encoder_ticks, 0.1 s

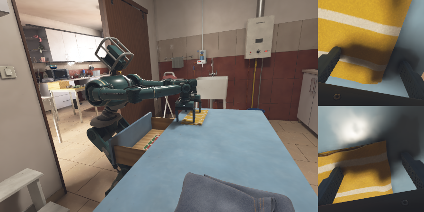R joints 90 8 -88 50 -92 91 -48, 595 -61 815, 0 0 -100, -100 -1 0, 95. L joints 84 21 -78 59 79 -96 -52, 597 154 814, 1 1 -100, -100 -1 -1, 94. Torso joints 243. Base. Camera 848 -990 1172, -41 88 -25, 91 40 -8
3067,2134,1047,2619,1004,3083,1501,95,3009,2282,1161,2724,2952,958,1457,94,243,0,0,2048

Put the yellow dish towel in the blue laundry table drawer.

3064,2172,1048,2659,1007,3087,1505,95,3006,2263,1163,2727,2951,954,1478,94,243,0,0,2048
